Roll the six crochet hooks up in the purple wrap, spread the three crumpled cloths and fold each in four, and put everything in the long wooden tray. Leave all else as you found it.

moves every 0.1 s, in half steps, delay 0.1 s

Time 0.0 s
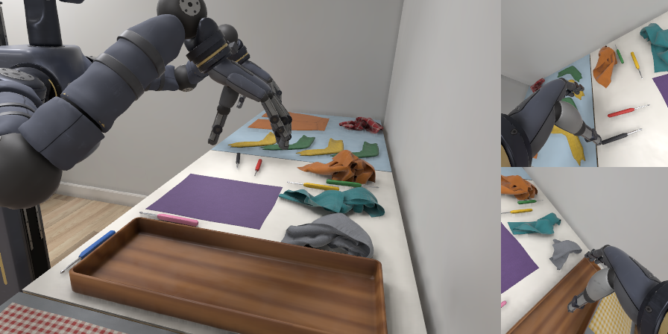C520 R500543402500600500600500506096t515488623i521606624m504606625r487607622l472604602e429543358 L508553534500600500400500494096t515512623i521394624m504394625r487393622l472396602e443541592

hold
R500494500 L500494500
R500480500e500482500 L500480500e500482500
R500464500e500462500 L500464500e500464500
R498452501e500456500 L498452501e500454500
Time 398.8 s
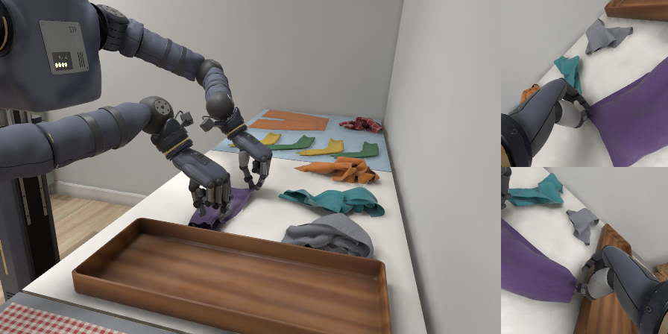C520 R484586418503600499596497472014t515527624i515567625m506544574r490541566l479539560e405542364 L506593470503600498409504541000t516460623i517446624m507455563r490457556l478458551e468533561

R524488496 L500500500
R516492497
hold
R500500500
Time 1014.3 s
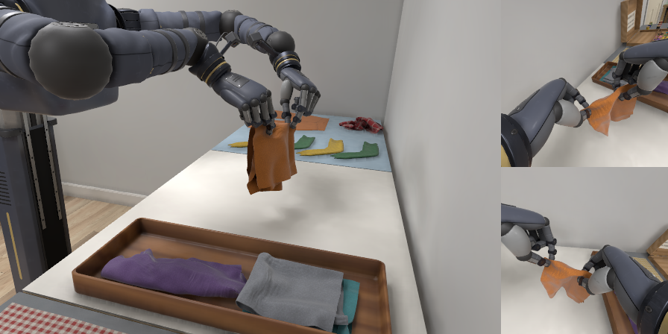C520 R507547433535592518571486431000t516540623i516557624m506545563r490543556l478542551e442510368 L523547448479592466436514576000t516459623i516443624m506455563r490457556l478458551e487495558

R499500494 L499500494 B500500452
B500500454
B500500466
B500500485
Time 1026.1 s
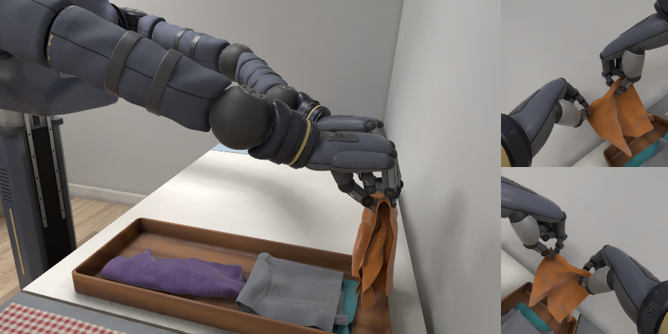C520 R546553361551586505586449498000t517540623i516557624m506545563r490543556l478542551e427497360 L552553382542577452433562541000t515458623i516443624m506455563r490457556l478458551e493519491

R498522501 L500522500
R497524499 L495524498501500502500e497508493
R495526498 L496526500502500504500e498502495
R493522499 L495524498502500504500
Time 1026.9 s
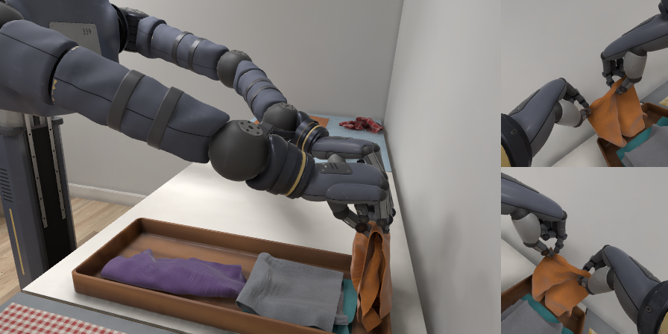C520 R543562359550587506587450498000t517540623i516557624m506545563r490543556l478542551e425504358 L549563381538580453431558542000t515459623i516443624m506455563r490457556l478458551e491523490

R476518495502500505500 L475518493502500505500
R476518495502498505500 L476520495502500505500
R475520498503498507500 L475520498501502506500
R474520500501498508500 L475520502503502507500
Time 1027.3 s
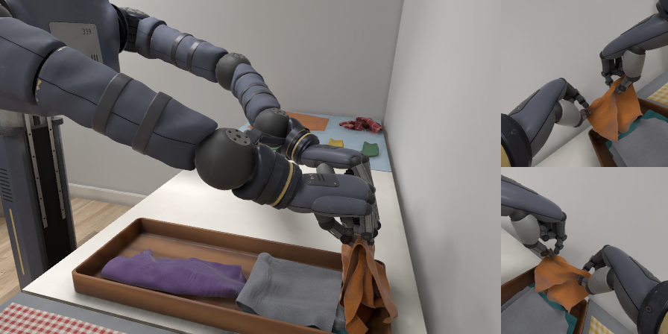C520 R537567358545589509589455498000t517540623i516557624m506545563r490543556l478542551e422503356 L543567380534582454428554544000t515459623i516443624m506455563r490457556l478458551e490525489

R473520503501498508500 L473520503503500507500
R471520504503498507500 L471520504503500507500
R471520504504498509500 L471520504503500507500
R481512502 L484512503
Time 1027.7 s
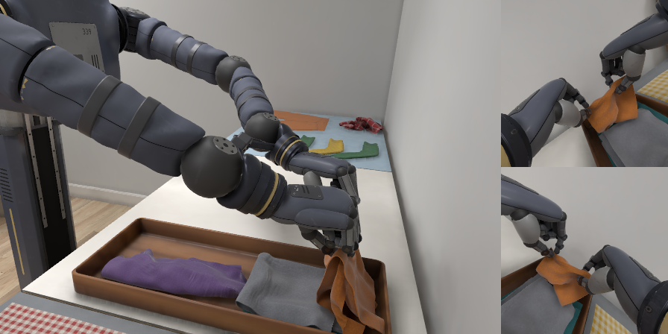C520 R532571359540591511591459498000t517540623i516557624m506545563r490543556l478542551e420501354 L538571380530585456426550545000t515459623i516443624m506455563r490457556l478458551e490526491

R494504501 L495504502
hold
L500500500
hold
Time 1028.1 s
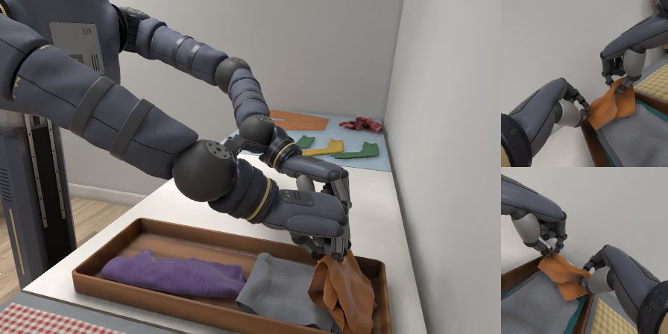C520 R530572359539591511592461498000t517540623i516557624m506545563r490543556l478542551e420501354 L536573381529585456425549545000t515459623i516443624m506455563r490457556l478458551e490527491

hold
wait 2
R491500500501500502500 L489500500502502504500
R480502500503500503500 L480502500502502505500e503490503
R476502500503500503500 L478502499501500506500e503492501
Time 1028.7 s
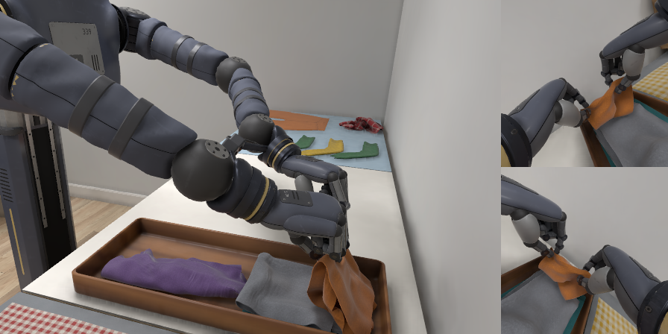C520 R528573359538592512593462498000t517540623i516557624m506545563r490543556l478542551e418500353 L534573381527586457425547546000t515459623i516443624m506455563r490457556l478458551e491526491

R477504502502498505500 L477504502501500506500
R477506502502498505500 L477504502502500505500
R477506503504498505500 L479504503502500505500
R477506502502500505500 L477506502502502505500
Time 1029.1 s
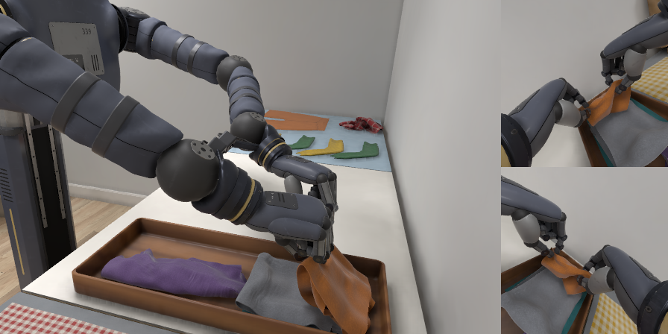C520 R523574360535593515594465498000t517540623i516557624m506545563r490543556l478542551e416498351 L529574381523588458423543547000t515459623i516443624m506455563r490457556l478458551e491526492

R477508502502500505500 L477508502503502507500
R477510502502498505500 L477510502503500507500
R477510503503498507500 L477512503503500507500
R477512503503498507500 L477514503503502507500
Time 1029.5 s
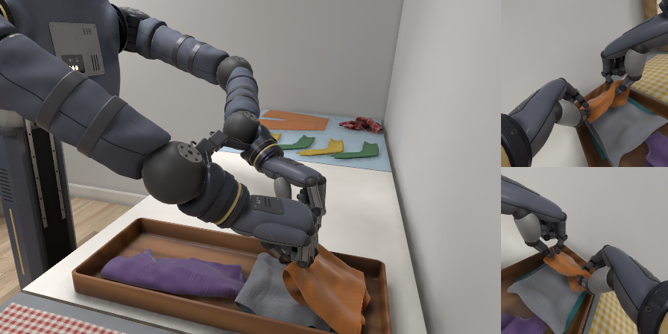C520 R518576360530594517595470498000t517540623i516557624m506545563r490543556l478542551e414495350 L524576381518590460421538548000t515459623i516443624m506455563r490457556l478458551e491526492

R480514504503498507500 L479512503503502507500
R487508501 L486508502
hold
hold
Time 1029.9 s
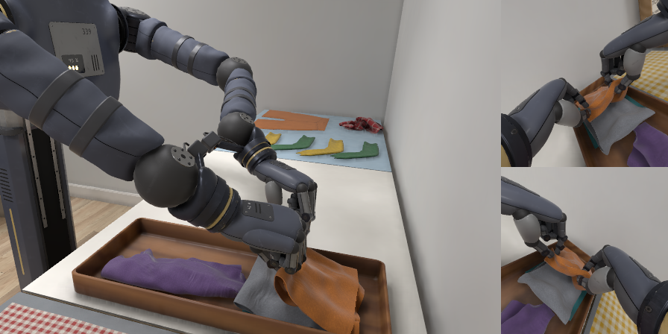C520 R515578360527594518596473498000t517540623i516557624m506545563r490543556l478542551e414494350 L521578382515591461420534549000t515459623i516443624m506455563r490457556l478458551e491527492

hold
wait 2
R497510503502502499500 L497510503499498503500
R494520507504504498500 L496520506499496503500e498506501
R493524505504504500500 L496524506499496503500
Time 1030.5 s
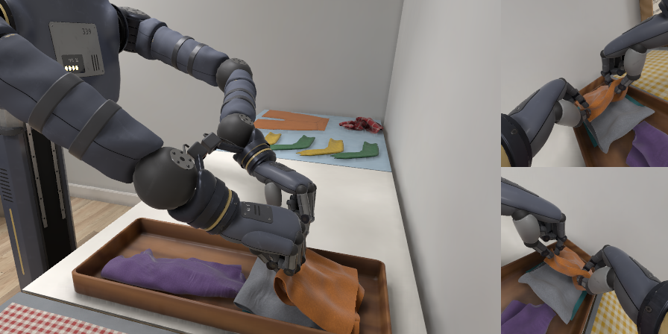C520 R514581361528594520596472496000t517540623i516557624m506545563r490543556l478542551e413497349 L520581383514591460419534548000t515459623i516443624m506455563r490457556l478458551e491528493

R495522502504504500500 L495520504499496503500
R493520505504504500500 L494520507499496503500
R494520507504502500500 L494520507499496503500
R496520506504502498500 L496518506500496504500
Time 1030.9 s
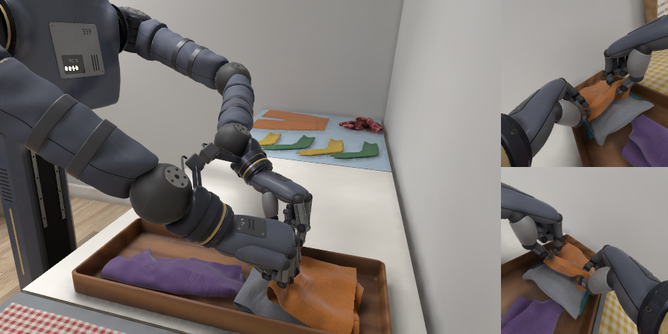C520 R513585363528593522596473493000t517540623i516557624m506545563r490543556l478542551e411502348 L519585384513591460417532545000t515459623i516443624m506455563r490457556l478458551e490531493

R495516504504504498500 L495516504500496504500i502512495
R492510501 L493510503t502490496i502511496
R490502502502500499500 L489502505t502490497i502510497
R489496505t499508497i502490497m500500502r500499502l500499501 L490496507t501494498i501507498m500500502r500500502l500501501
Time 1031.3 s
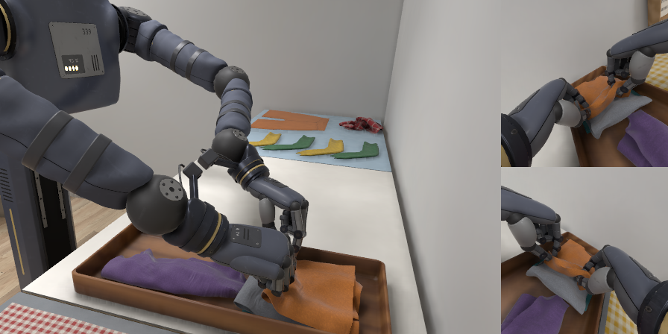C520 R512587363529593523596472491000t517540623i516557624m506545563r490543556l478542551e409505347 L518587384512591460416531544000t515459623i516443624m506455563r490457556l478458551e489532493

R488496503t498498500i500499500m500499507r500498506l501499503 L490496507t500504500i499499500m500500504r500502506l501503503
R487496501t498491501i499506501m500499506l501498507 L491496504t500510501i499494501m500502508l501502505
R488496503t498490501i499507501m500499508l501498506 L489498505i499494501m500501509r500502508
R490496502t499488501i499510501r500500502 L489498505t500511501i499491501l500500503
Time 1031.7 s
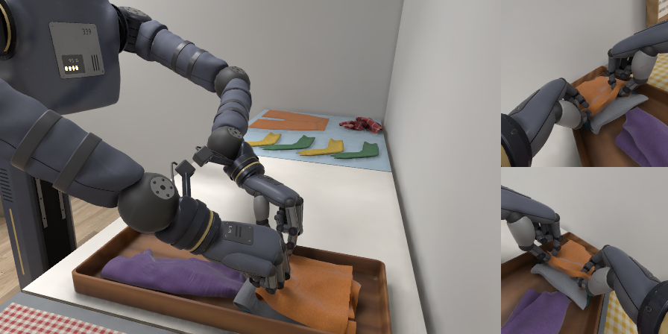C520 R509586363529593523596472491004t515533624i516561625m507544570r490541562l479540557e406505346 L515586385513591460416531544003t515466624i516439625m507457570r490460562l479461556e490533495

R490498502t499493500i499506500r500500502l500499502 L491498504
Rt500497500m500500502l500500502 L495498502t500504500i500497500m500500502l500500502
R496500502r500500502
Rr500500502 Ll500500502
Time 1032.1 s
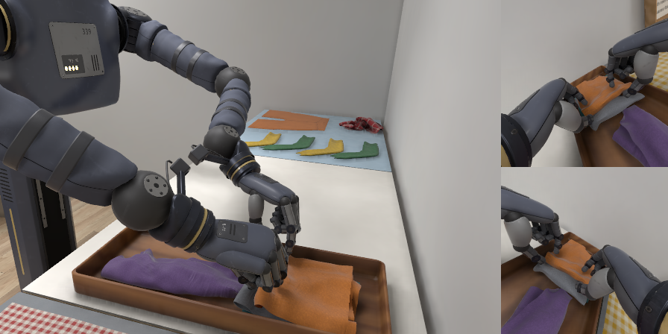C520 R508586364529593523596472491013t515527624i515567625m507543574r490541564l479539559e405505345 L514586386513591460416531544012t515472624i515434626m507457574r490460566l478461558e490533495

Rr500500502
Ri500499500
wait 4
R494490501i500501500 L495490502i500499500
R487482501t500499500 L489482505t500501500e508484508
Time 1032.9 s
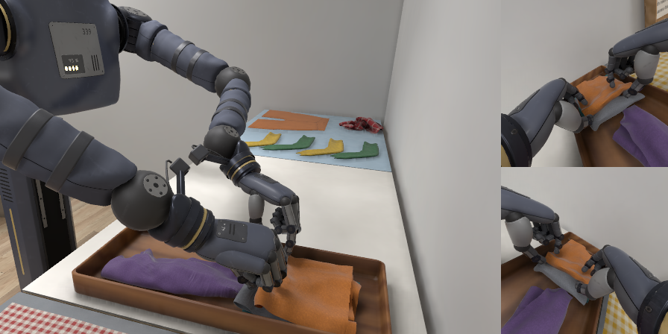C520 R507585364529593523596472491013t515527624i515566625m507543574r490540566l479539560e404505345 L514586386512591460416531544012t515473624i515434626m507457575r490460566l478461559e490533496

R487476499 L488476507501500502500
R487476501i500501500 L491474508
R490474498 L493472510501498502500t500501500
R489472496501502502500 L496470511i499499500
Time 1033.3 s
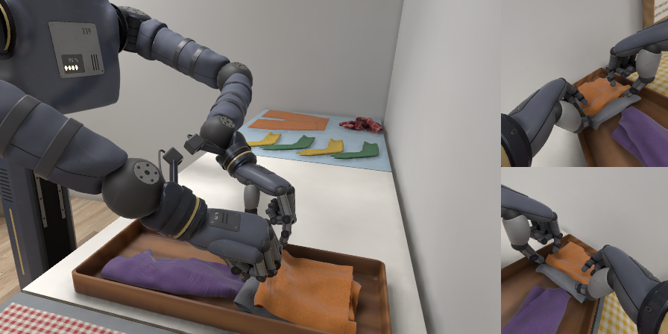C520 R505580364529593523596472491014t515526624i515567625m507543574r490540566l479539560e401500343 L512580388512591461415530543014t515474624i516433626m507457575r490460566l478461559e492529497

R489466496503504501500 L495468513500498500500
R489464496t500499500i500501500 L495466513500496500500t500501500
R490464493502502499500 L496464517i500499500
R492466491 L498464516500498500500
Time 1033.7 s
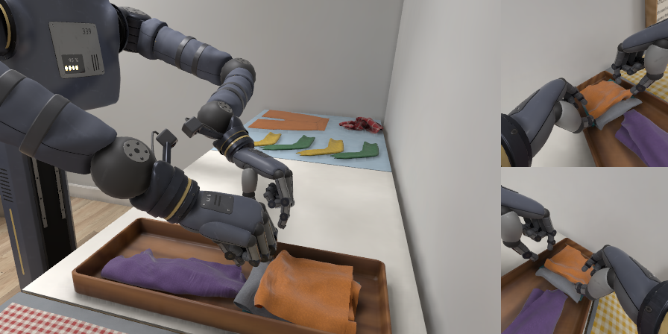C520 R503573363530593524595472489015t515526624i515568625m507543574r490540566l479539560e398493342 L511574390512591461414530542015t515474624i515433626m507457575r490460566l478461559e494526500

R493478494 L500478511e508482508
hold
hold
hold
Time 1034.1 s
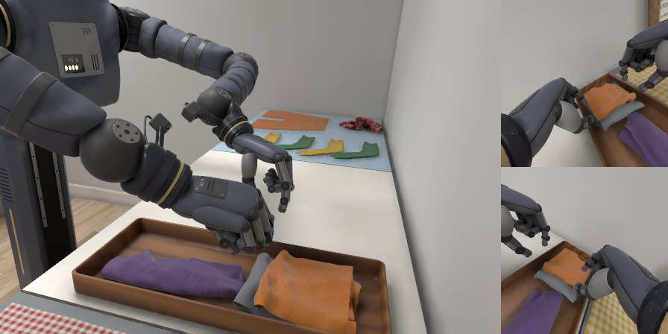C520 R502570362530592524595472488016t515525624i515568625m507543574r490540566l479539560e397490342 L511570393513591461414530541015t515475624i515432626m507457575r490460566l478461559e495524501

R487482501499504503500t500497500i500503500 L493484514503500501500t500503500i500496500
R475464502t500495500i500505500 L489466529505500502500t500504500
R469456503499504503500t501494500i500506500 L487458536t500506500i500494500
R468460501497506503500 L487462536504502500500t500503500i500497500
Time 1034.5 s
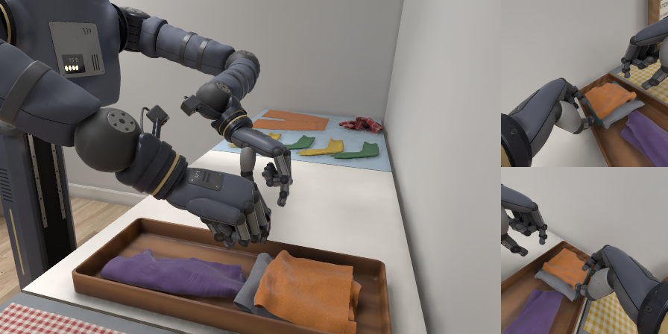C520 R497564362529593523595474486022t515521624i515573625m507543574r490540566l479539560e393484342 L509564397512592463414528542021t515478624i515428626m507457575r490460566l478461559e496521505

R470464500498506505500t500494500i500506500 L488466533505502502500t500507500i500494500
R470468500498504505500t500496500i500503500 L488470533505502502500t500503500i500497500
R470470500498504505500t500493500i500507500e470470502 L489474535505502502500t501508500i500493500e509474526
R469472503500506504500t500497500i500503500 L487476536505502502500t501503500i500497500
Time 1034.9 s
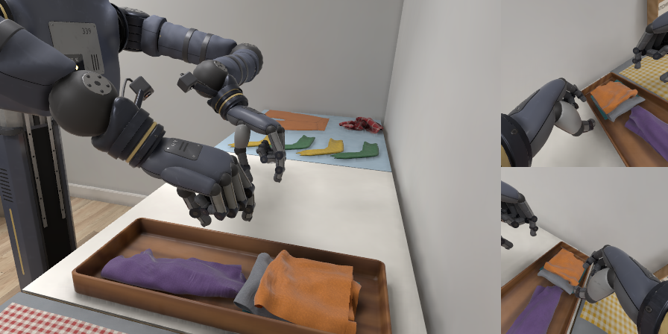C520 R491557362527594520596476482029t515516624i515577625m507543574r490540566l479539560e387476343 L507558404511593466414526544028t515483624i515423626m507457575r490460566l478461559e498516512

R467476504499504503500t500493500i500507500e463490496 L487478534t500507500i500493500
R469480503497504503500t500497500i500503500e463494495 L488482533503500503500t500503500i500497500
R469482503498504505500t500493500i500506500e465498496 L488484533503502503500t500507500i500493500
R469482503500504504500t500497500i500503500e463500496 L489482535505502502500t500503500i500497500
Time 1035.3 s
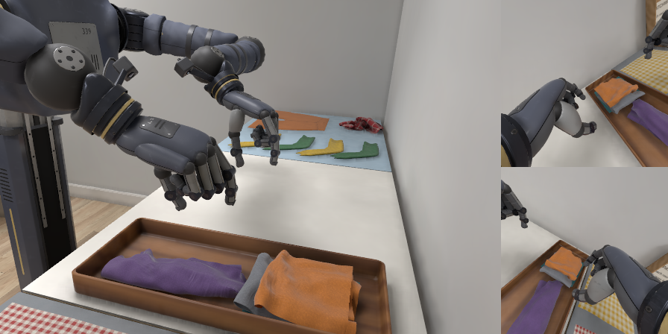C520 R483551362525595518595479479039t515510624i515584625m507543574r490540566l479539560e378475342 L504553413509595469414523546038t515490624i515417626m507457575r490460566l478461559e499513518

R469482503499504503500t500494500i500506500e461506495 L489482535t500507500i500493500
R470482502497504503500t500497500i500503500e463512495 L489484535503502503500t500504500i500497500
R469484503500504504500t500494500i500506500e460516494 L489486535503502503500t500507500i500494500
R469484503500504504500t500496500i500503500e458518494 L489486535505500502500t500504500
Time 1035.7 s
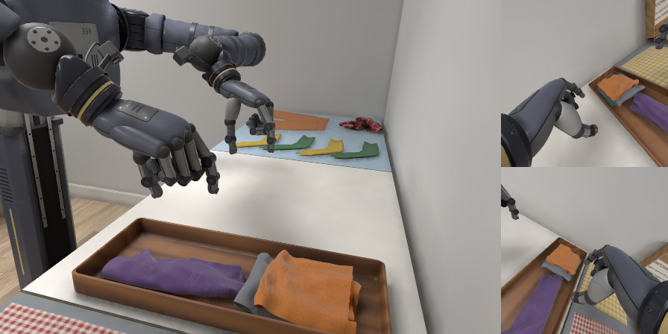C520 R477548362523596516595481476046t515505624i515589625m507543574r490540566l479539560e369477340 L501550420507595471414521547047t515495624i515411626m507457575r490460566l478461559e500510524

R469486503497504503500t500493500i500506500e461522495 L489488535505500502500t500506500i500494500
R469486503497504503500t500496500e461526495 L487488536503502503500
R469488503499504503500t500494500i500506500e463530496 L489488535503502503500t500506500i500494500
R469490505500504504500e468532497 L489490535
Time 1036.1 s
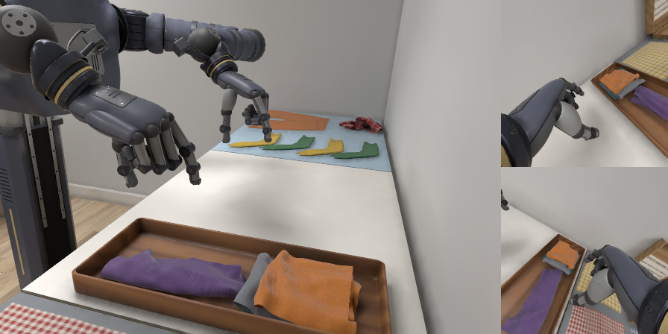C520 R470545363522597514595483473056t515498624i515595625m507543574r490540566l479539560e361483339 L499547428505596474414518548056t515502624i515405626m507457575r490460566l478461559e500507531

R469492503500504504500t500494500i500505500e469530498 L489492535505502502500t500505500i500495499
R469494503499504503500e470532500 L489494535t500504500i500496499
R469494503499504503500t500495499i500505499e470528502 L489496535503502503500t500505499i500495498
R471496504497504503500e472524501 L488498533i500497499
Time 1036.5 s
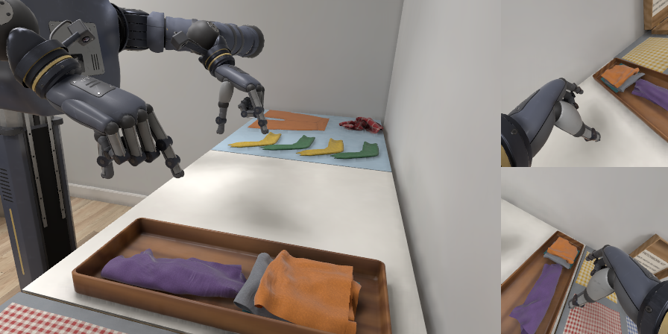C520 R463543363520597513594485470065t515492624i515601625m507543574r490540566l479539560e353490339 L496546436504597476415516550066t515508624i515398625m507457575r490460566l478461559e499506538

R484498503 L494498520503500501500
R494502501501502502500 L499500507
hold
R502500499
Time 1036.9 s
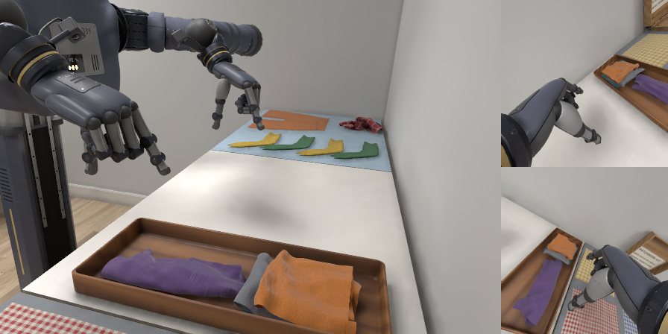C520 R460543364518598512594486468069t515489623i515604624m507543574r490540566l479539560e351492339 L495546439503597478415514550068t515510623i515399625m507457575r490460566l478461559e498505540

hold
hold
hold
R500498500
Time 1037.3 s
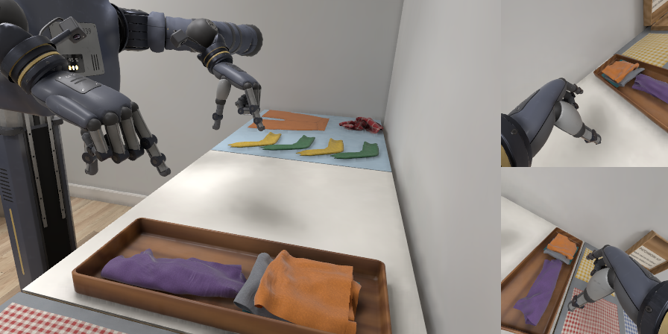C520 R460543364518598512594486468069t515489623i515604624m507543574r490540566l479539560e352492339 L495546439503597478415514550068t515510623i515399625m507457575r490460566l478461559e498505540

hold
hold
hold
hold
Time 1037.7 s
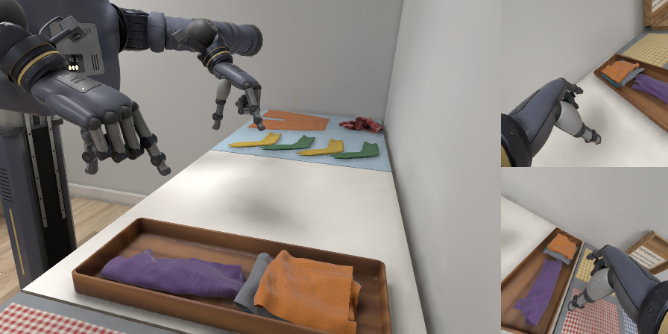C520 R460543364518598512594486468069t515489623i515604624m507543574r490540566l479539560e352492339 L495546439503597478415514550068t515510623i515399625m507457575r490460566l478461559e498505540

hold
hold
hold
hold
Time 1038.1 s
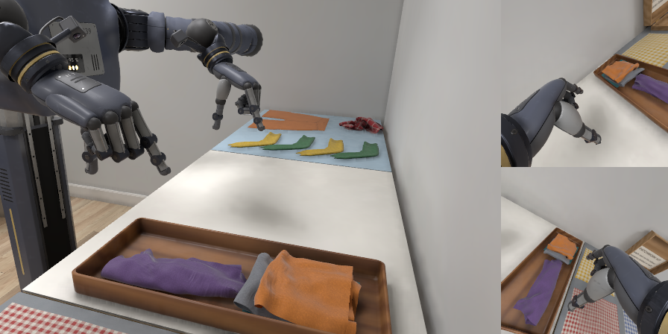C520 R460543364518598512594486468069t515489623i515604624m507543574r490540566l479539560e352492339 L495546439503597478415514550068t515510623i515399625m507457575r490460566l478461559e498505540

done
